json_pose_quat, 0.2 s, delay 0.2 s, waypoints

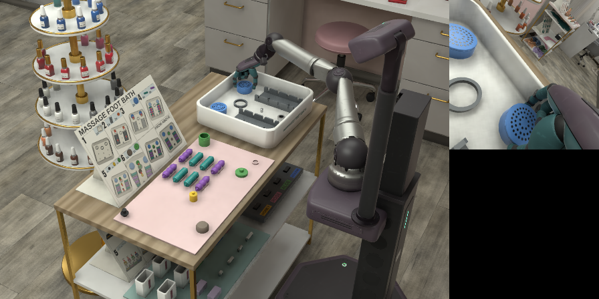R 664 -364 57, -1 0 -100, 95 32 -1, 40, tips 16 11 125, 16 87 126, 6 45 63, -10 43 56, -22 42 51. Base. Camera -448 1700 1474, 41 -69 -60, -86 -51 0
{"arm": {"position": [0.664, -0.364, 0.057], "rotation": [0.003, -0.583, -0.812, 0.003], "gripper": 0.040, "thumb": [0.016, 0.011, 0.125], "index": [0.016, 0.087, 0.126], "middle": [0.006, 0.045, 0.063], "ring": [-0.010, 0.043, 0.056], "little": [-0.022, 0.042, 0.051]}, "base": [0.000, 0.000, 0.000]}

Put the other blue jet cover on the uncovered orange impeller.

{"arm": {"position": [0.664, -0.364, 0.056], "rotation": [-0.001, -0.768, -0.640, -0.001], "gripper": 0.024, "thumb": [0.016, 0.026, 0.122], "index": [0.016, 0.072, 0.125]}}
